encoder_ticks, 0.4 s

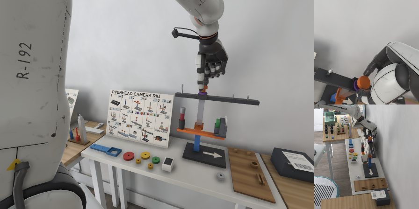R joints 0 7 91 -9 53 -22, 687 36 368, 0 0 -100, 99 10 0, 23, tips 21 36 177, 22 96 178, 10 63 99, -14 58 89, -31 58 80. Torso joints 472. Camera 74 -211 481, 72 62 -31, 65 -76 1
2046,2131,3080,1942,2648,1801,23,21,36,177,22,96,178,10,63,99,-14,58,89,-31,58,80,472

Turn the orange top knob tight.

2046,2133,3079,1941,2648,1801,7,-2,48,176,44,85,178,10,63,99,-14,58,89,-30,58,80,472
